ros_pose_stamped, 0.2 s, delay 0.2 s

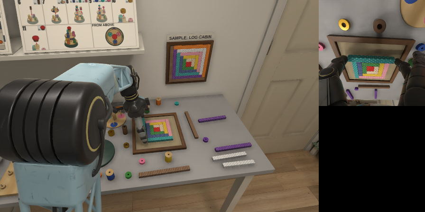R 677 63 51, 8 -19 -98, 93 38 0, 134, tips 0 -81 176, 30 114 165, 0 76 178, -30 114 165. Camera 92 -165 679, 75 19 -63, 25 -97 1
pose: {position: {x: 0.6774, y: 0.0628, z: 0.0510}, orientation: {x: 0.556, y: 0.825, z: -0.058, w: 0.089}}
gripper: {position: 0.1341}
thumb: {thumb_x: 0.0000, thumb_y: -0.0814, thumb_z: 0.1763}
index: {index_x: 0.0303, index_y: 0.1144, index_z: 0.1655}
middle: {middle_x: 0.0000, middle_y: 0.0760, middle_z: 0.1781}
ring: {ring_x: -0.0303, ring_y: 0.1139, ring_z: 0.1653}

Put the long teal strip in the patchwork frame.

pose: {position: {x: 0.6769, y: 0.0606, z: 0.0337}, orientation: {x: 0.554, y: 0.827, z: -0.048, w: 0.082}}
gripper: {position: 0.1193}
thumb: {thumb_x: 0.0000, thumb_y: -0.0794, thumb_z: 0.1769}
index: {index_x: 0.0303, index_y: 0.1141, index_z: 0.1657}
middle: {middle_x: 0.0000, middle_y: 0.0719, middle_z: 0.1788}
ring: {ring_x: -0.0303, ring_y: 0.1138, ring_z: 0.1655}
